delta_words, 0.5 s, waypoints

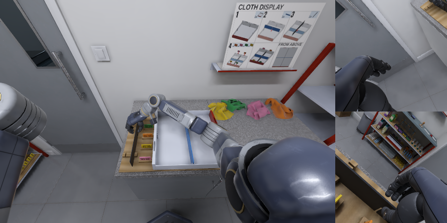R -181 570 423, -12 99 -1, -97 -12 -19, 20, tips 15 30 124, 21 64 125, 4 64 125, -13 65 121, -27 67 109. L -486 382 37, 1 100 0, 11 0 -99, 96, tips 15 12 123, 21 -106 124, 4 -106 125, -13 -107 122, -28 -104 102. Base. Head -26 44. Camera 645, 0 70 71, 100 0 0

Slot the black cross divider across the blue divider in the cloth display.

R down 18 close 1t500500500i500500500m500500500r500500500l500500500 L right 0 B500500500
